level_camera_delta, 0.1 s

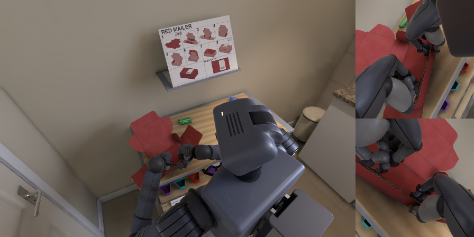R -30 895 613, -10 99 11, -66 -15 74, 0, tips 15 38 124, 23 50 124, 5 50 125, -10 43 56, -22 42 51. L -110 873 552, 0 100 4, -15 4 -99, 0, tips 21 -44 80, 17 -48 124, 6 -44 74, -10 -40 66, -22 -39 59. Base. Camera 940, -5 69 73, 100 7 0

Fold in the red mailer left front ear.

R499507502500500499500t504536480i496484492m499484490r500499501l501500500 L483492506498506500500t500500499i499496502m500500500r500500501l500500501 B500500500
